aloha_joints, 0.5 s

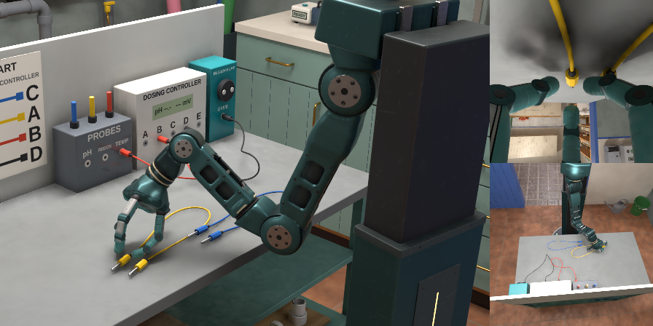R joints -31 12 118 16 -93 -125, 358 322 33, -31 64 -70, -93 -6 35, 30, tips 0 -24 153, 20 12 152, -20 12 153. Torso joints 619. Base. Camera -918 1075 849, 71 -59 -39, -62 -78 4
[-0.540, 0.216, 2.056, 0.274, -1.617, -2.179, 0.21, 0.000, -0.024, 0.153, 0.020, 0.012, 0.152, -0.020, 0.012, 0.153, 0.619, 0.000, 0.000, 0.000]

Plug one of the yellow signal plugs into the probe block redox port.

[-0.538, 0.185, 2.011, 0.296, -1.539, -2.187, 0.21, 0.000, -0.024, 0.153, 0.021, 0.011, 0.152, -0.020, 0.012, 0.153, 0.619, 0.000, 0.000, 0.000]
